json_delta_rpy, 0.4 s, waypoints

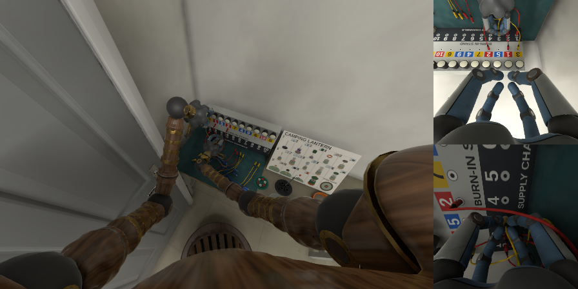R 784 -158 63, 80 -59 -12, 35 61 -70, 16, tips 0 -20 178, 18 0 177, 0 16 177, -17 0 177. L 710 -58 369, 54 -40 -74, 0 88 -47, 20, tips 0 20 179, 20 0 179, 0 -20 179, -20 0 179. Base. Head -10 54. Camera 108 -13 945, 57 -11 -81, -18 -98 0

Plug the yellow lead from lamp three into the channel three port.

{"right": {"position": {"x": -24.5, "y": 17.7, "z": 9.9}, "grip": 0.17, "thumb": {"thumb_x": 0.0, "thumb_y": -4.0, "thumb_z": 1.0}, "index": {"index_x": 6.0, "index_y": 0.0, "index_z": 2.0}, "middle": {"middle_x": 0.0, "middle_y": 12.0, "middle_z": 4.0}, "ring": {"ring_x": -6.0, "ring_y": 0.0, "ring_z": 2.0}}, "left": {"position": {"x": 0.2, "y": -0.1, "z": -0.2}, "thumb": {"thumb_x": 0.0, "thumb_y": 0.5, "thumb_z": 0.0}, "index": {"index_x": 0.8, "index_y": 0.4, "index_z": 0.7}, "middle": {"middle_x": 0.0, "middle_y": 0.1, "middle_z": 0.0}, "ring": {"ring_x": 0.1, "ring_y": 0.0, "ring_z": 0.0}}, "head": {"pan": 0.0, "tilt": -0.1}}
